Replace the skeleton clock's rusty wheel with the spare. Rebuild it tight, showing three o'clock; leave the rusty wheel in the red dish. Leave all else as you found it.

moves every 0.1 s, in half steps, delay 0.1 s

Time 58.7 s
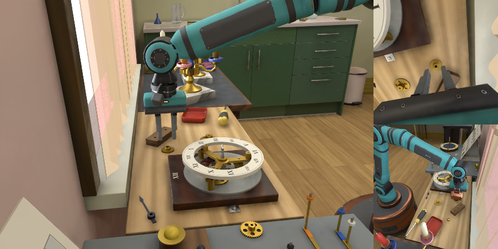C523 R485592446500600500400500490040

R534408461500500500540
R554424439500500500528
R568448422
R577474411
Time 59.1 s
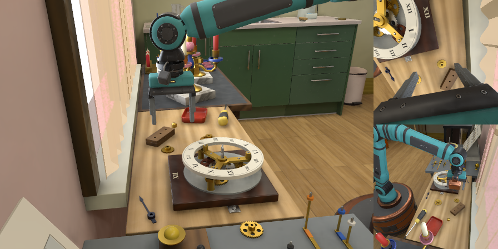C523 R493578436500600500400500490090

R579486407
R583496408
R583498408
R579500413
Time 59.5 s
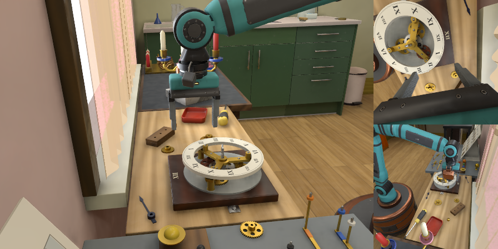C523 R507577420500600500400500490090

R570504422
R552518443
R532532465
R515546485
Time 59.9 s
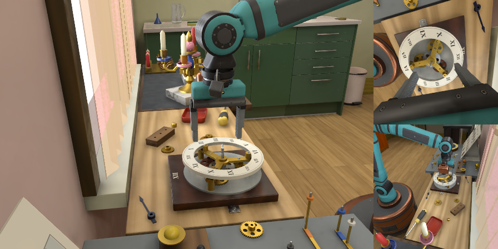C523 R517580408500600500400500490090

R506552497
R504548500
R502538500
R502522500
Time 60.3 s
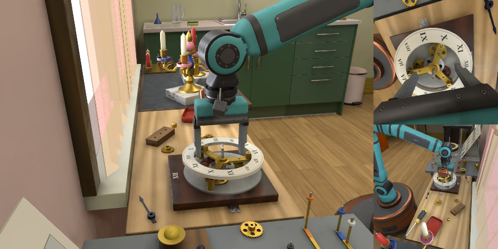C523 R518589407500600500400500490090

hold
hold
hold
R502498502500500500517
hold
